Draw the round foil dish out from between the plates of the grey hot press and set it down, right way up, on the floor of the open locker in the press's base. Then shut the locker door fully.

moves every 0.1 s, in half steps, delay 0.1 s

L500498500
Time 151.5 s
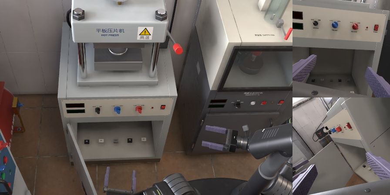C554 R600884477405515527530531590110e690794449 L502900436503507600599515496110e485814351

L495490503494502499500
L488478511483506497500
R502498499 L480466521475508495500
L475452531471510493500
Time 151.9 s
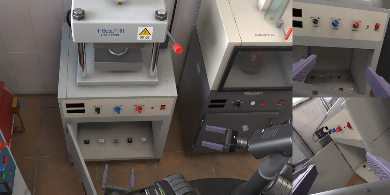C554 R599884477405515527530531590110e690794449 L500897438507515599599512491110e485807354

L473440539470510491500
L474428548471510493500
L480422557479506494500
L484420563491502497500
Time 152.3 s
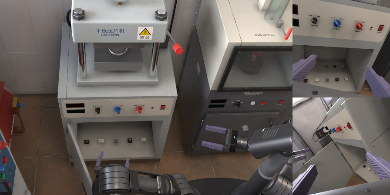C554 R600884477405515527530531590110e690794449 L494883448515536592598504482110e496779371

L489418567
L493418569502498499500
L494418571504496499500
L494418571506496498500
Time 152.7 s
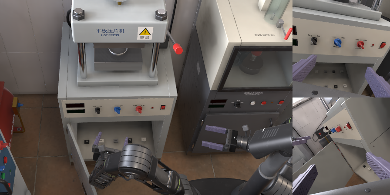C554 R600884477405515527530531590110e690794449 L492866463516538591598501482110e511765381

L494418571506496498500
L493418569
L493418569504498499500
L495418568506498498500
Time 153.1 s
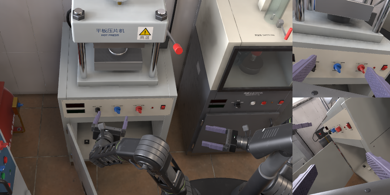C554 R600884477405515527530531590110e690794449 L490848479514535592599501485110e523758386

L496418570506496498500
L493418569504496499500e528492510
L494420571504498499500
L494422571504496499500
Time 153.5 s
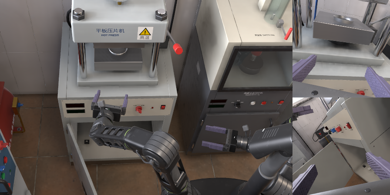C554 R600884477405515527530531590110e690794449 L489830495513532594599500487110e530756388

L499430578
L500440587504498499500
L502456590
L504472586
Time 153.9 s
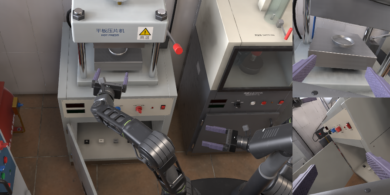C554 R600884477405515527530531590110e690794449 L488815514512530595599500488110e527757388

L506484570
L506494549
L503498527501498502500
hold
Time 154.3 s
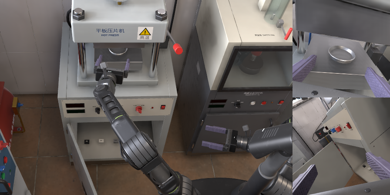C554 R600884477405515527530531590110e690794449 L489813528511530595599500488110e514763390

L502500499
hold
hold
hold
L501498497
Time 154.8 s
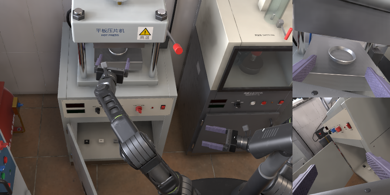C554 R600884477405515527530531590110e690794449 L489813529511529595599500489110e513764391

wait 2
L504500514
L506502534
L507504546
L507504550
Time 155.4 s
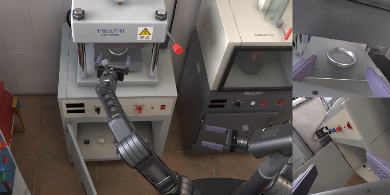C554 R600884477405515527530531590110e690794449 L490813534511529595599500489110e510766393

L508504548
L507504543
L507502539
L506502537500500500497
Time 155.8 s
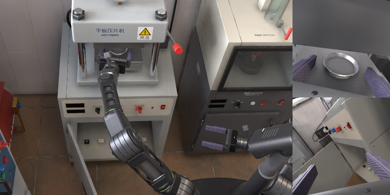C554 R600884477405515527530531590110e690794449 L491815545511529595599500489110e504772400

L505502533
L503502527
L502500513
L501498502502500499497
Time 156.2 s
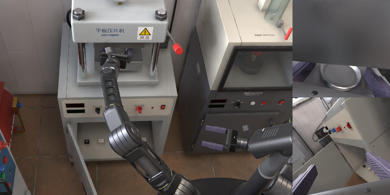C554 R600884477405515527530531590110e690794449 L492816552511530595599500488107e503776406

hold
L501498497500500500497
hold
L502496499500500500497
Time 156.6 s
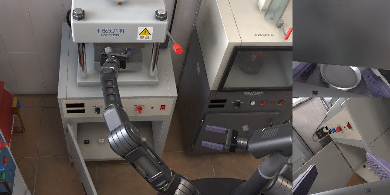C554 R600884477405515527530531590110e690794449 L492816552511529595599500488101e503776407

hold
L501498497500500500497
hold
L501498497500500500497
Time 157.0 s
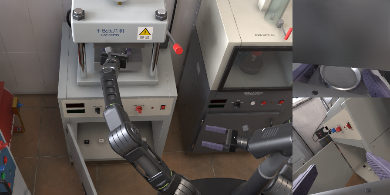C554 R600884477405515527530531590110e690794449 L492816552511529595599500488095e503776407

hold
L502498499500500500497
hold
L499498498500500500497
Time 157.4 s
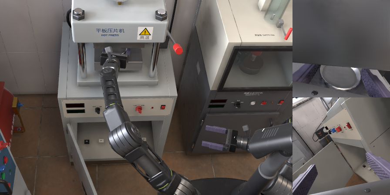C554 R600884477405515527530531590110e690794449 L492816552511530595599500488089e503776407

hold
L502498499501500502497
hold
L501498497500500500497
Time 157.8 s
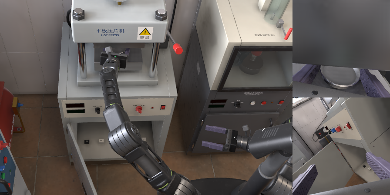C554 R600884477405515527530531590110e690794449 L492816552511529595599500488083e503776407

L500494486
L498488468
L494486444e502480453
L492490426e511474440
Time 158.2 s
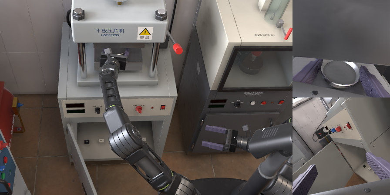C554 R600884477405515527530531590110e690794449 L492814547511529595599500488081e503774404

L491496410
L491498400
L491500393
L493506392
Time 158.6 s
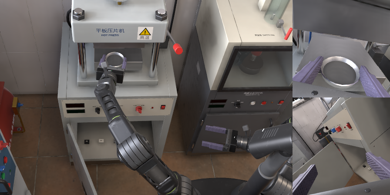C554 R600884477405515527530531590110e690794449 L489814527511529595599500489081e511765391

L494516393500504500500
L498526396
L502540398500506500500
L506552405500508500500
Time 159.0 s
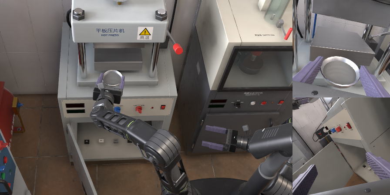C554 R600884477405515527530531590110e690794449 L488819504512529595599500487081e531756389

L507556413502508499500
L508556422502508499500
L508546440500508500500
L506530458
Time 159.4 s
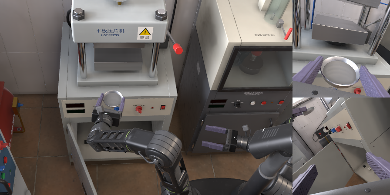C554 R600884477405515527530531590110e690794449 L490831486517529594598500482081e532755388

L504516478
L503506491
L502500496500502500500
hold
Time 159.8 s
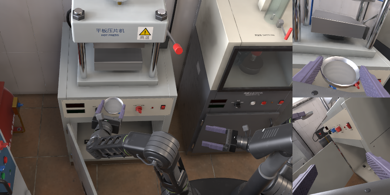C554 R600884477405515527530531590110e690794449 L490834482518529594598500481081e531756388

hold
R502502499 L500500500e502502506
R502512499e501514502 L500510500e502510506
R500522500e500524500 L501522497e501522502
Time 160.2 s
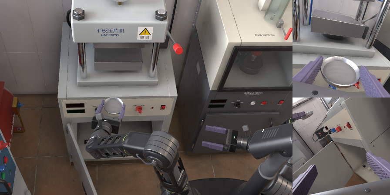C554 R600885477405515527530531590110e690794449 L490835482519529594598500480081e530756388

R499532498e500534500 L501532497e502534499
R499540498e499542503 L502540499e499540498
R502550499e501550504 L500548500e492544498
R502548499e501550504 L499546498e494544499
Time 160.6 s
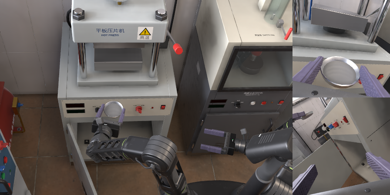C554 R600893477405515527530531590110e690802449 L490843482519529594598500480081e530763388

R501544497e501546502 L501544497e497542499
R499536498e500538500 L502538499e503540501
R500536500e499538498 L502536499e503540501
R502538499e500540500 L501538497e502540499
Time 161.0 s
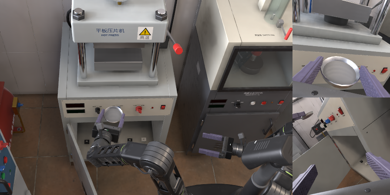C554 R600903477405515527530531590110e690812450 L490853482519529594598500480081e529773388

R502540499e500542500 L501540497e499540498
R499538498e500540500 L500538500e501540502
R499538498e500540500 L500536500e503540501
R502538499e500540500 L501538497e502540499
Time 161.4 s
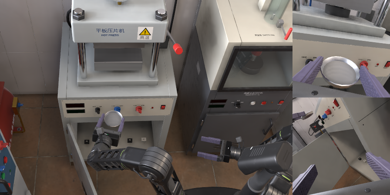C554 R599912477405515527530531590110e690821450 L490862482519529594598500480081e529782388

R502538499e500540500 L501538497e500540500
R500538500e500540500 L499538498e501540502
R499540498e500540500 L500538500e500540500
R501538497e500540500 L502538499e502540499
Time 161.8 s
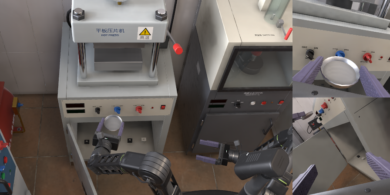C554 R600922477405515527530531590110e690830450 L490871482519529594598500480081e529791388

R502540499e500542500 L502540499e500540500
R500538500e500540500 L501538497e500540500
R500534500e499536498 L501534497e504538499
R502526499e498528494 L502526499e512536504
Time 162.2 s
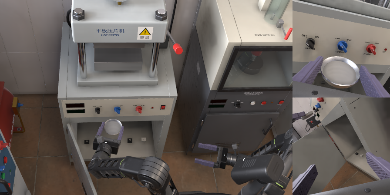C554 R600930477405515527530531590110e690839450 L490880482519529594598500480081e529800388

R502516499e498518494 L500516500e511524502
R499506498
hold
hold
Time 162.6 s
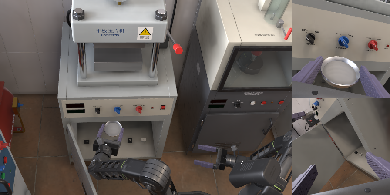C554 R600933477405515527530531590110e690843449 L490883482519529594598500480081e531805388

hold
hold
L507520500
L515544504500498500500
L524568511500496500500
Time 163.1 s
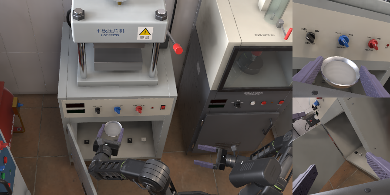C554 R600934477405515527530531590110e690843449 L491885482519529594598500480081e529806388

L531584518500496500500
L539588529500496500500
L544584540500496500500
L550574553497496499500
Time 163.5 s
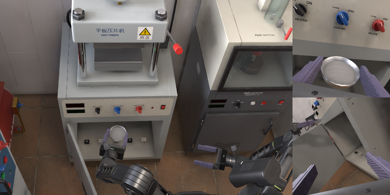C554 R600934477405515527530531590110e690843449 L497903487516528594599500483081e514812385

L555562564e419570516
L556548573
L556538580
L555532583500498500500
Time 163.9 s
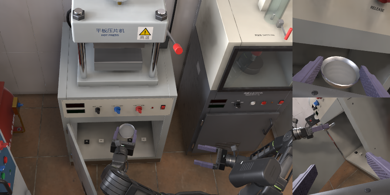C554 R600934477405515527530531590110e690843449 L509917501515529594599500484081e495828389

L553532583
L547544582498496501500
L541558576498494501500
L533572564500492500500e495582583
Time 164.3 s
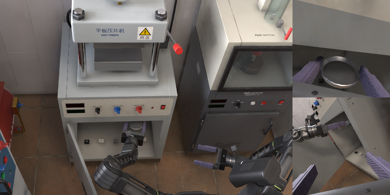C554 R600934477405515527530531590110e690843449 L521926520514530594599499485081e488842405

L521584553500490500500e498590573
L509594539499488503500e504592564
L502600528499488503500e511590555
L494602516498486501500e511594541
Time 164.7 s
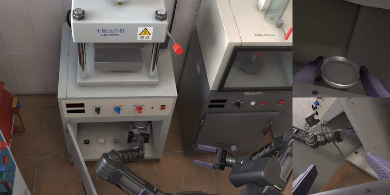C554 R600934477405515527530531590110e690843449 L527946532508530595600500491081e488862422

L489604509498486501500
L488606508498486501500
L488606508500486500500
L491606508499488498500
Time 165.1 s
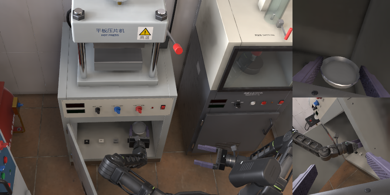C554 R600934477405515527530531590110e690843449 L526969535499532595600500501081e491883430

L489602512497488499500
L487590528498490501500
L489576545498492501500
L489556563
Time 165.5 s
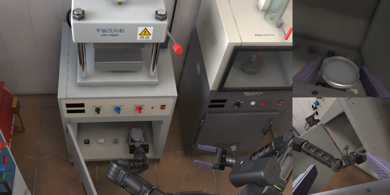C554 R600934477405515527530531590110e690843449 L524992539491532594600500509081e499902434

L490538572500498500500
L492530563
L492526546
L493524529
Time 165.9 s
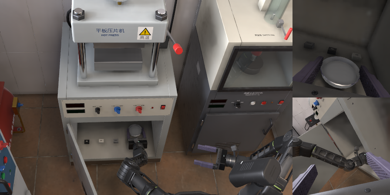C554 R600934477405515527530531590110e690843449 L523999553490533594599500511081e513915440

L495524518
L497524509
L499520506500498500525
L498510501
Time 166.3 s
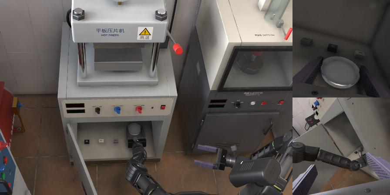C554 R600934477405515527530531590110e690843449 L522999557490533594599500511081e522922440

L498502501
hold
hold
L500496500
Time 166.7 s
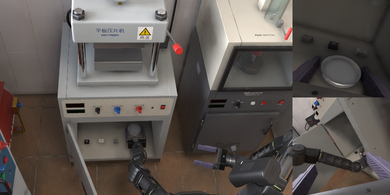C554 R600934477405515527530531590110e690844449 L522999558489533594599500512097e525924440

hold
hold
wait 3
L498496501
hold
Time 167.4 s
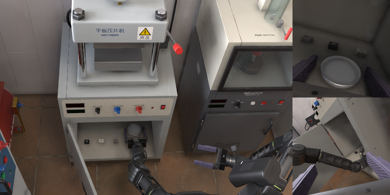C554 R600934477405515527530531590110e690844449 L522999558489533594599500512106e524924440

hold
hold
L502480492
L502460482
L503452462
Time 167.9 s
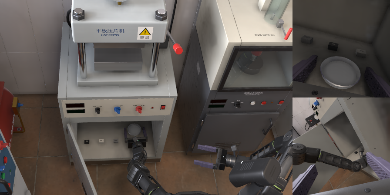C554 R600934477405515527530531590110e690844449 L522999557489533594599500512106e522922440

L506452441
L505448425500502500500
L499440416500504500460e421438461
L486428428498508501460
